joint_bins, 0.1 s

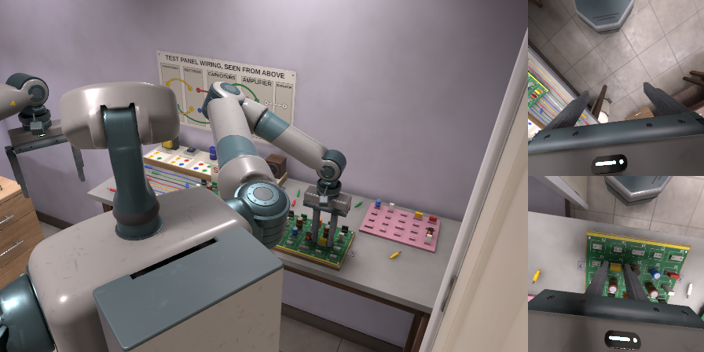R joints 102 19 107 132 96 67 93, 212 -590 38, 0 0 -100, 89 45 0, 37. L joints 104 17 -88 86 -77 97 -110, 624 28 253, 0 0 -100, 0 100 0, 128. Torso joints 648. Base. Camera -440 150 837, 68 -53 -51, -61 -80 2

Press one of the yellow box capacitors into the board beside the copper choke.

128 128 128 128 128 128 128 81 128 128 128 128 128 128 128 255 128 128 128 128
